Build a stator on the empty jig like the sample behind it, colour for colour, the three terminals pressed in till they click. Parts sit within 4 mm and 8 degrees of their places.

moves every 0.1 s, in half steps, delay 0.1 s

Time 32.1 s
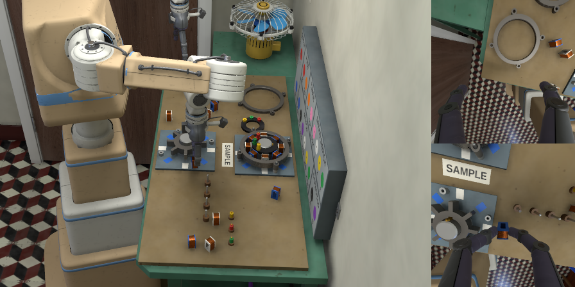C542 R497783556500600500506500400014t500484645i500515646e512685513 L480766672500600500525500403126t500575646i500426647e452667708

R521494546499576498500
R519514542500576500500e499518538
R515534535500570500500e497528535
R508544521502556499500
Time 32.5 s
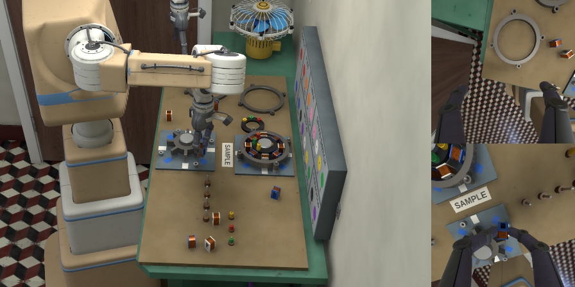C542 R501783566500600500451500413014t500484645i500515646e512686521 L480766672500600500525500403126t500575646i500426647e452667708

R502540508502536499500
R498524501501518497500
hold
R498498496
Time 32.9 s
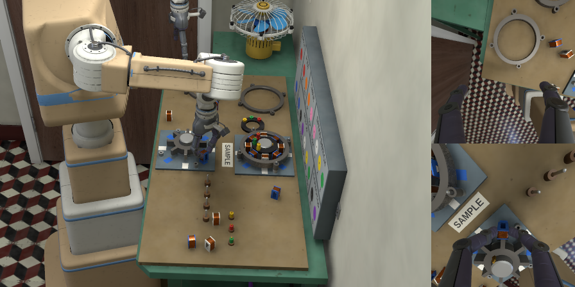C542 R503791569500600500427500431014t500484645i500515646e511693525 L480766672500600500525500403126t500575646i500426647e451667708

hold
R499498498
hold
R496498500502500504500
R495498503505502506500
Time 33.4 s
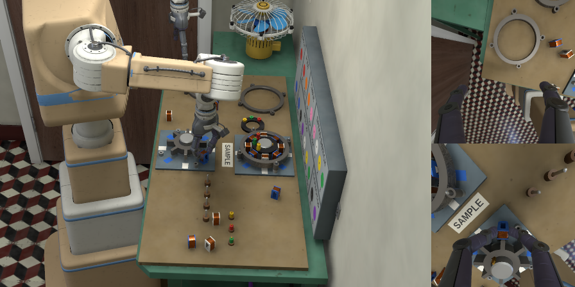C542 R503792569501600500427500431014t500484645i500515646e511693524 L480766672500600500525500403126t500575646i500426647e451667708

R492500506506502504500
R488498508505500502500
R485498510
R482498513
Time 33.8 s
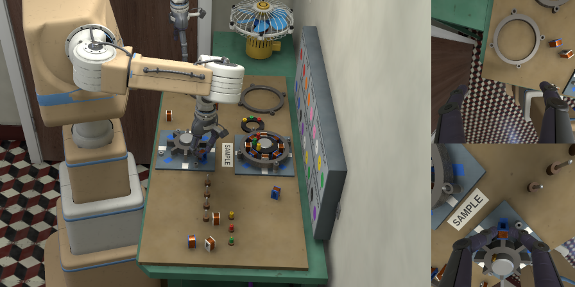C542 R502792570498600503427501432014t500484645i500515646e511694523 L480766672500600500525500403126t500575646i500426647e451667708

R485498514
R486498512
R490498507
R495498503
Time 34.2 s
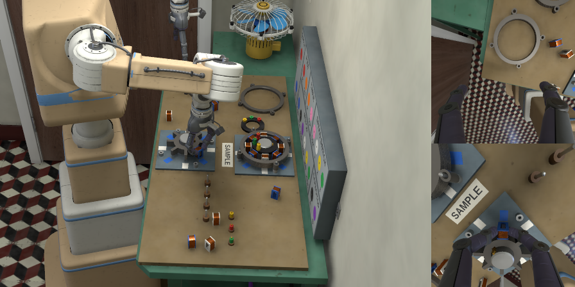C542 R498792573497600504427501432014t500484645i500515646e511695526 L480766672500600500525500403126t500575646i500426647e451667708

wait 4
R498498496
hold
hold
hold
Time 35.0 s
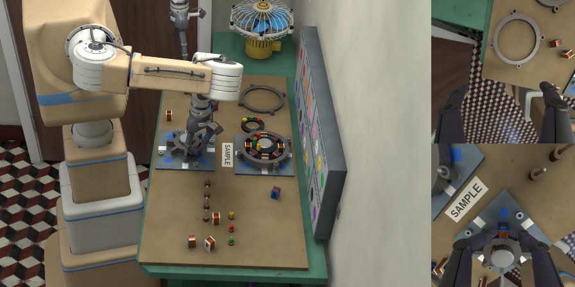C542 R498792574497600504427501432015t500484645i500515646e510695526 L480766672500600500525500403126t500575646i500426647e451667708

Rt500513495i500481492
R499498498t500501500i500499500
Rt500498500i500502500
Rt500496500i500503500
Rt500496500i500503500
Rt500497500
Ri500503500
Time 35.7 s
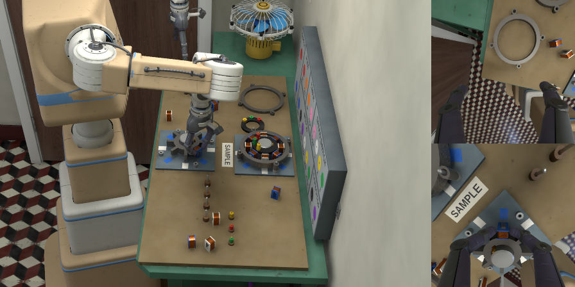C542 R498792574497600504427501432024t500479645i500519646e510695526 L480766672500600500525500403126t500575646i500426647e451667708

Rt500499500i500503500
R500484496500502500500t500499500
R507462492500506500500
R531456478500516500500t500499500i500501500
R564466454497534499500
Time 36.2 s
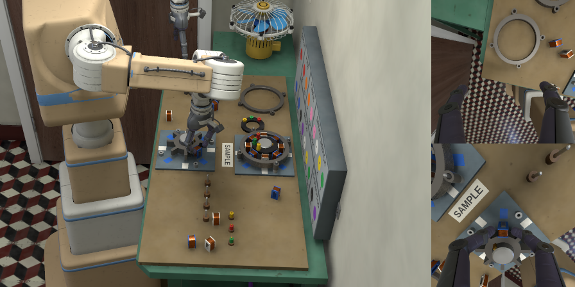C542 R499788573498600504425501433028t500478645i500522646e511693525 L480766672500600500525500403126t500575646i500426647e451667708

R590480439497552499500
R602488431497564499500
R599492430497568499500
R599496430497570499500
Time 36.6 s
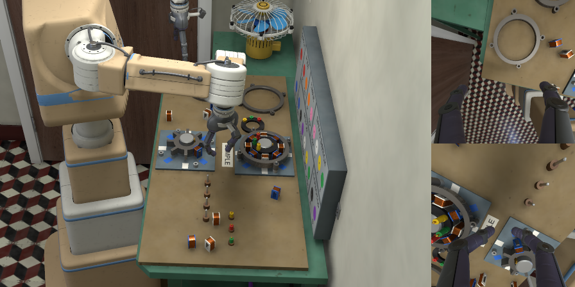C542 R517783561499600503407500464029t500477645i500523646e511688513 L480766672500600500525500403126t500575646i500426647e451667708

R598500433497570499500
R597502435497568499500
R590506439497560499500
R579510447496546497500
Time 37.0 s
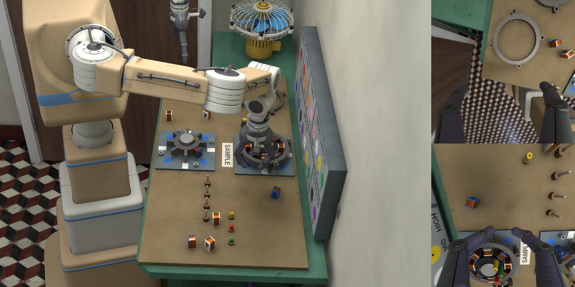C542 R540784546499600501401499517029t500477645i500523646e511689508 L480766672500600500525500403126t500575646i500426647e451667708

R560514459498534496500
R538520474499520498500
R518518487499510498500
R504506496
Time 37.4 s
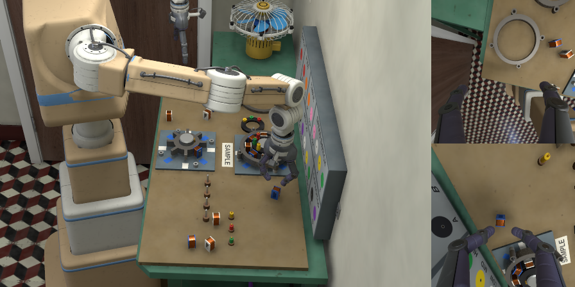C542 R554788537499600500410499543029t500477645i500523646e511693515 L480766672500600500525500403126t500575646i500426647e451667708

hold
hold
hold
hold
R494498501
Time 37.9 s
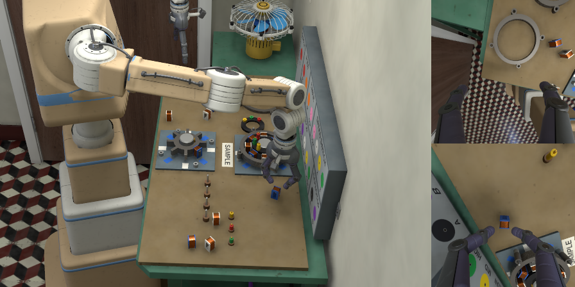C542 R555789536500600500411500545029t500477645i500523646e511694516 L480766672500600500525500403126t500575646i500426647e451667708

hold
hold
hold
R493518499
R493538499500502500500
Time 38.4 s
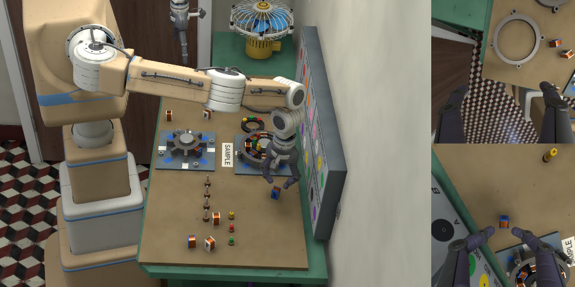C542 R555789536500600500411500545029t500477645i500523646e511694515 L480766672500600500525500403126t500575646i500426647e451667708

R495526498
R496506500
hold
hold
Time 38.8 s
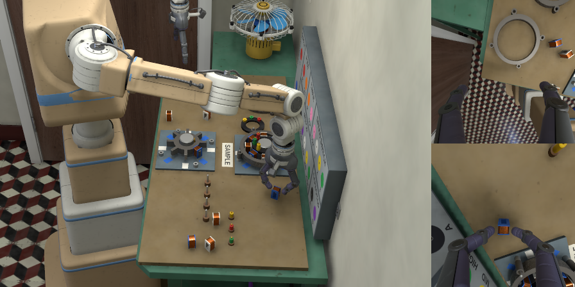C542 R555795537500600500411500545029t500477645i500523646e510698518 L480766672500600500525500403126t500575646i500426647e451667708

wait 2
Rt500504500i500496500
hold
Ri500496500
Rt500504500i500496500
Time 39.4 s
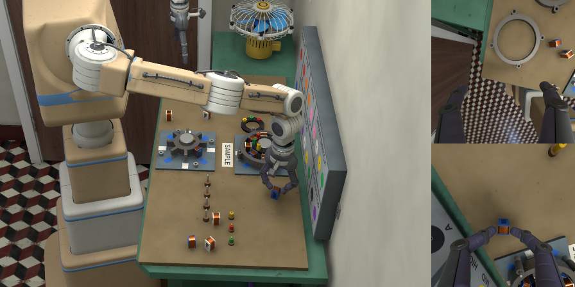C542 R555795537500600500411500545022t500480645i500520646e510698518 L480766672500600500525500403126t500575646i500426647e451667708

Ri500496500
Rt500504500i500496500
Rt500504499i500493498
Rt500513494i500479490
Rt500522489i500466481
Rt500524487i500465479
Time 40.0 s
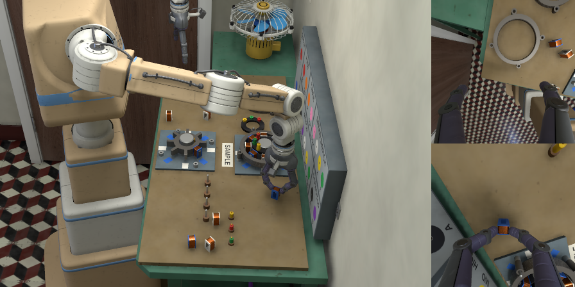C542 R555795537500600500411500545016t500484646i500516646e510698518 L480766672500600500525500403126t500575646i500426647e451667708

R492486502t500524488i500464480
R489466505500502500500
R479450520500504500500
R459444543500506500500
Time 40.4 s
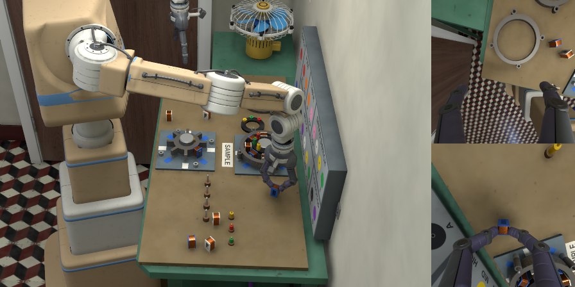C542 R554792537500600500411500546014t500485645i500515646e511696516 L480766672500600500525500403126t500575646i500426647e451667708

R442446563500510500500e507468496
R431454577500512500500e504464513
R425464587501514502500e506470535
R421474591499514503500e504478552
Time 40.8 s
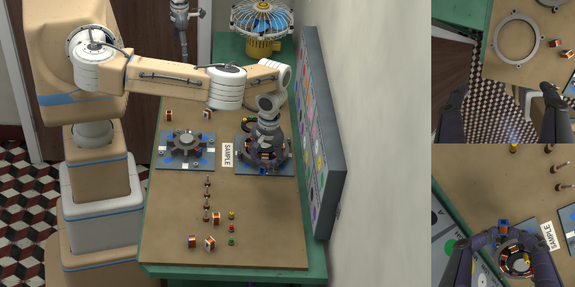C542 R543781550501600500414501552014t500485645i500515646e511688513 L480766672500600500525500403126t500575646i500426647e451667708

R421482589499514503500e499478561
R421486589501516502500e497484566
R423494588501516502500e492490573
R421502589500516500500e488502582
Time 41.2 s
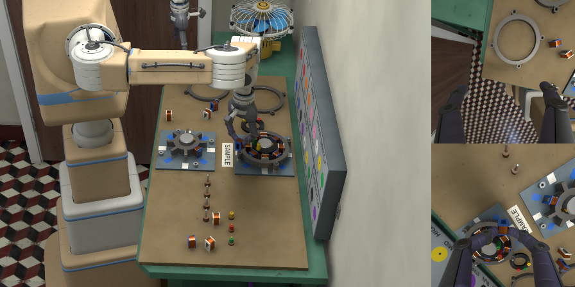C542 R527777570500600500421501561014t500485645i500515646e512683524 L480766672500600500525500403126t500575646i500426647e452667708

R425510587500514500500
R426520584501512502500
R438532569503510501500
R454542550502508499500
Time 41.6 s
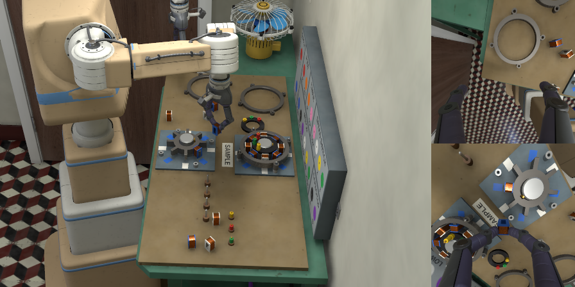C542 R510780590500600499428501569014t500485645i500515646e508686542 L480766672500600500525500403126t500575646i500426647e452667708

R471546530502506499500
R486542512
R496530500
hold
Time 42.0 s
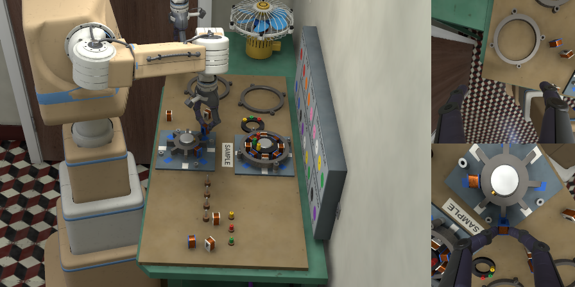C542 R503790598500600500431500572014t500485645i500515646e503694551 L480766672500600500525500403126t500575646i500426647e452667708

R498500496
hold
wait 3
R500496496
R502496495
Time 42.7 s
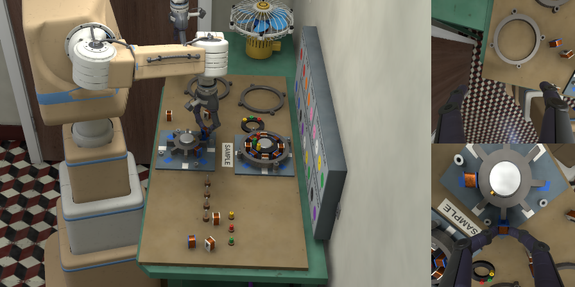C542 R503791598500600500431500572014t500485645i500515646e503696551 L480766672500600500525500403126t500575646i500426647e452667708

hold
hold
hold
R493498495499500503500
R489498492498500505500
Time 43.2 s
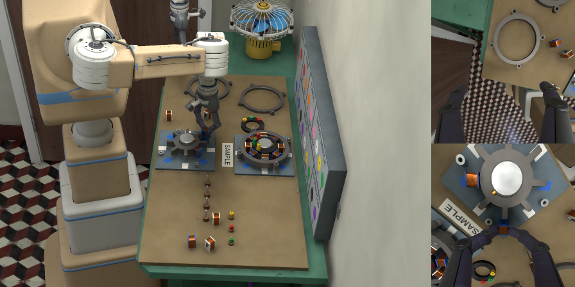C542 R504791598500600500431500572014t500485645i500515646e503695551 L480766672500600500525500403126t500575646i500426647e452667708

R487498488
R487498487
R483498484
R483496484
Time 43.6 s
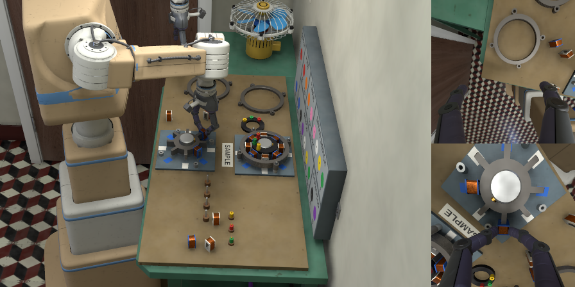C542 R502792596498600499431499572014t500485645i500515646e504696549 L480766672500600500525500403126t500575646i500426647e452667708

R486496485
R488498486
R490498489
hold
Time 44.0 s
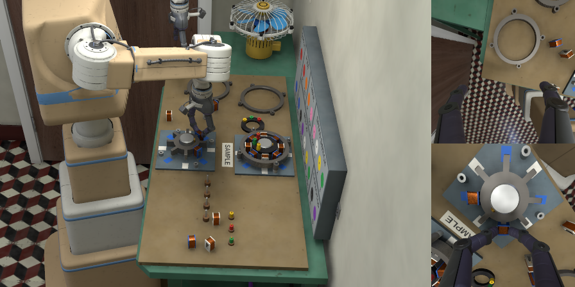C542 R499792593498600500431499572014t500485645i500515646e505696547 L480766672500600500525500403126t500575646i500426647e452667708

hold
hold
Rt500513495i500481492
Rt500501500i500499500
R499496498t500498500i500502500
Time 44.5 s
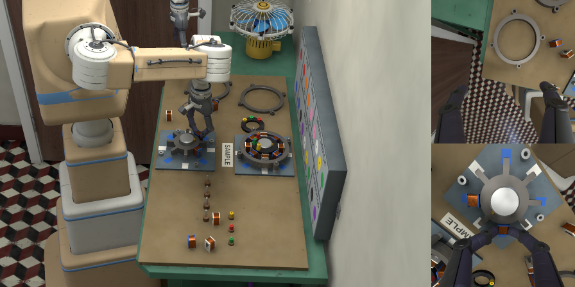C542 R498792593498600499431499572015t500484645i500516646e505696546 L480766672500600500525500403126t500575646i500426647e452667708

Rt500496500i500504500
Rt500496499
hold
Rt500498500i500503500
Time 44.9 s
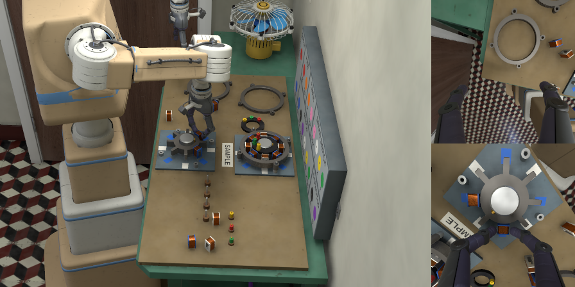C542 R498791593498600499431499572024t500479645i500520646e505696547 L480766672500600500525500403126t500575646i500426647e452667708

Rt500498501
R498484492500502500500
R501462484500504500500
R505452457500510500500t500499500e521466458
R512458418500516500500e529458420
